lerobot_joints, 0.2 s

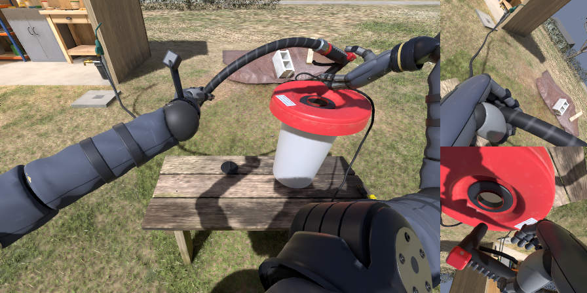R joints -48 58 110 102 -90 89 10, 272 -700 943, 90 -43 10, 23 26 -94, 63, tips 15 10 125, 21 87 126, 4 89 125, -12 91 121, -28 92 108. L joints 92 -20 -84 75 23 -52 168, 500 -391 882, 13 -98 -13, -96 -15 23, 2, tips 1 -32 122, 21 -47 123, 3 -51 125, -11 -69 121, -20 -98 103. Torso joints 372. Head -45 39. Camera 113 -62 1095, 55 -55 -63, -70 -71 0
{"right_j1.pos": -47.9, "right_j2.pos": 57.8, "right_j3.pos": 109.8, "right_j4.pos": 102.2, "right_j5.pos": -89.8, "right_j6.pos": 88.6, "right_j7.pos": 10.1, "right_grip.pos": 66, "right_thumb_x.pos": 15.3, "right_thumb_y.pos": 10.1, "right_thumb_z.pos": 124.7, "right_index_x.pos": 21.2, "right_index_y.pos": 87.3, "right_index_z.pos": 125.5, "right_middle_x.pos": 3.9, "right_middle_y.pos": 88.8, "right_middle_z.pos": 125.1, "right_ring_x.pos": -12.4, "right_ring_y.pos": 91.3, "right_ring_z.pos": 121.4, "right_little_x.pos": -27.5, "right_little_y.pos": 92.4, "right_little_z.pos": 108.1, "left_j1.pos": 92.4, "left_j2.pos": -19.5, "left_j3.pos": -84.0, "left_j4.pos": 74.8, "left_j5.pos": 23.0, "left_j6.pos": -52.2, "left_j7.pos": 167.6, "left_grip.pos": 2, "left_thumb_x.pos": 0.6, "left_thumb_y.pos": -32.1, "left_thumb_z.pos": 121.9, "left_index_x.pos": 20.6, "left_index_y.pos": -46.8, "left_index_z.pos": 122.8, "left_middle_x.pos": 3.0, "left_middle_y.pos": -50.8, "left_middle_z.pos": 125.2, "left_ring_x.pos": -10.8, "left_ring_y.pos": -69.3, "left_ring_z.pos": 120.9, "left_little_x.pos": -19.7, "left_little_y.pos": -98.2, "left_little_z.pos": 103.3, "t1.pos": 372.1, "pan.pos": -44.8, "tilt.pos": 39.0}

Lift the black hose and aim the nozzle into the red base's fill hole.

{"right_j1.pos": -44.2, "right_j2.pos": 60.7, "right_j3.pos": 104.7, "right_j4.pos": 100.3, "right_j5.pos": -93.5, "right_j6.pos": 86.2, "right_j7.pos": 11.2, "right_grip.pos": 64, "right_thumb_x.pos": 15.3, "right_thumb_y.pos": 11.3, "right_thumb_z.pos": 124.7, "right_index_x.pos": 21.2, "right_index_y.pos": 84.9, "right_index_z.pos": 125.5, "right_middle_x.pos": 3.9, "right_middle_y.pos": 86.5, "right_middle_z.pos": 125.1, "right_ring_x.pos": -12.4, "right_ring_y.pos": 86.3, "right_ring_z.pos": 121.4, "right_little_x.pos": -27.5, "right_little_y.pos": 88.4, "right_little_z.pos": 109.1, "left_j1.pos": 92.6, "left_j2.pos": -20.3, "left_j3.pos": -81.9, "left_j4.pos": 75.0, "left_j5.pos": 26.4, "left_j6.pos": -55.5, "left_j7.pos": 169.2, "left_grip.pos": 0, "left_thumb_x.pos": 21.1, "left_thumb_y.pos": -79.8, "left_thumb_z.pos": 97.7, "left_index_x.pos": 19.4, "left_index_y.pos": -28.7, "left_index_z.pos": 112.9, "left_middle_x.pos": 5.2, "left_middle_y.pos": -35.8, "left_middle_z.pos": 117.4, "left_ring_x.pos": -12.2, "left_ring_y.pos": -63.3, "left_ring_z.pos": 120.1, "left_little_x.pos": -27.1, "left_little_y.pos": -81.2, "left_little_z.pos": 109.3, "t1.pos": 373.6, "pan.pos": -44.8, "tilt.pos": 39.0}
